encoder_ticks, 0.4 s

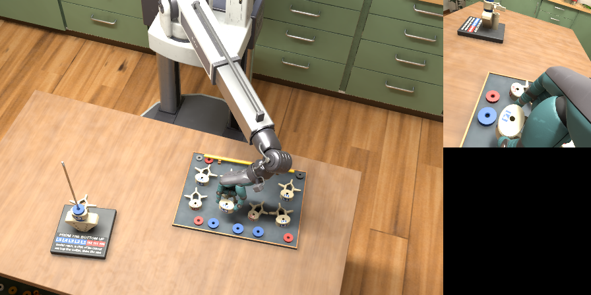R joints -41 86 243 -40 -102 144, 671 347 84, 39 -6 -92, -15 -99 0, 23, tips 15 16 122, 15 76 123, 7 32 76, -8 29 69, -16 30 60. Torso joints 630. Base. Camera 1570 564 1615, -58 -15 -80, -29 96 3
1585,3029,243,1591,888,3692,23,15,16,122,15,76,123,7,32,76,-8,29,69,-16,30,60,630,0,0,2048

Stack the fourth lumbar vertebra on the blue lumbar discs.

1627,3096,263,1569,882,3593,8,16,29,120,16,63,122,7,32,71,-8,28,64,-16,30,58,630,0,0,2048
